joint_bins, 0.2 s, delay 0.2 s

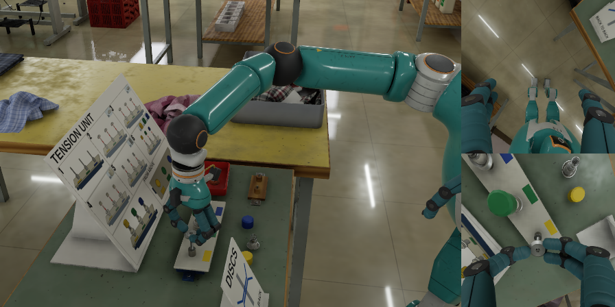R joints 109 71 -88 66 103 -80 -85, 620 -385 82, 1 0 -100, -22 98 0, 17, tips 0 -19 130, 12 15 130, -12 15 130. L joints 133 56 -71 104 -65 100 -9, 435 63 284, 0 0 -100, 0 -100 0, 126, tips 0 75 145, 12 -74 147, -12 -74 147. Torso joints 382. Camera 1033 243 734, -54 -66 -52, -77 63 0

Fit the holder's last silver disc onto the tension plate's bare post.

128 128 128 128 128 128 128 4 128 128 128 128 128 128 128 128 128 128 128 128 128 128 128 128 255 128 128 128 128 128 128 128 128 128 128
